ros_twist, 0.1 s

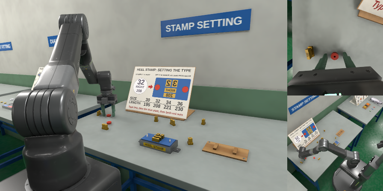R 594 336 15, 0 0 -100, 36 -93 0, 51. Base. Camera -179 -455 392, 80 55 -24, 55 -83 -5

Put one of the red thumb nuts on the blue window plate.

twist: {linear: {x: 0.000, y: 0.000, z: 0.000}, angular: {x: 0.00, y: 0.00, z: 0.00}}
gripper: {position: 0.011}
cmd_vel: {linear: {x: 0.000, y: 0.000}, angular: {z: 0.00}}
